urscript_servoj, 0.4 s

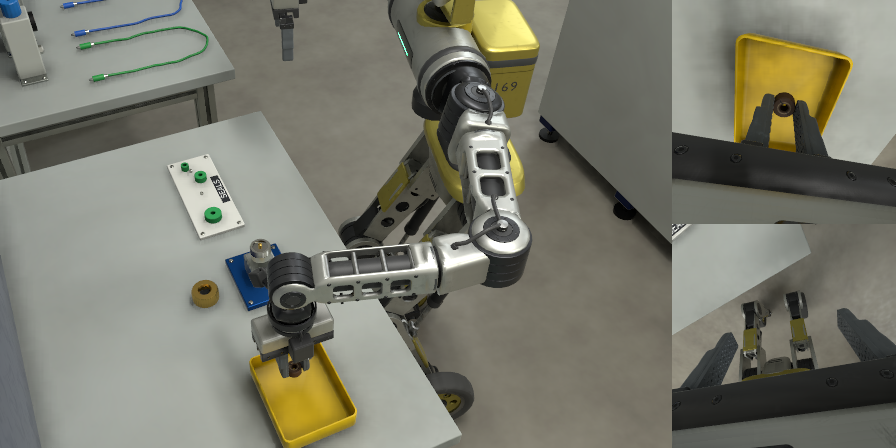R joints 97 33 -61 117 -69 115 -89, 323 -112 233, 0 0 -100, 0 -100 0, 110. L joints 99 84 -101 86 -89 89 106, 391 523 63, 0 0 -100, -97 -23 0, 23. Torso joints 378. Base. Camera 456 1141 1054, -13 -67 -73, -99 17 2
servoj([1.6887, 0.5750, -1.0733, 2.0452, -1.1977, 2.0096, -1.5610]) # right
rq_move(0) # right
servoj([1.7362, 1.4593, -1.7556, 1.5053, -1.5507, 1.5536, 1.8460]) # left
rq_move(202) # left
set_torso([0.378])
set_base([0.000, 0.000, 0.0000])

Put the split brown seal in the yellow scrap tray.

servoj([1.6536, 1.4509, -1.7886, 1.4965, -1.5503, 1.4387, 1.8454]) # left
rq_move(222) # left
set_base([0.000, 0.000, -0.0002])
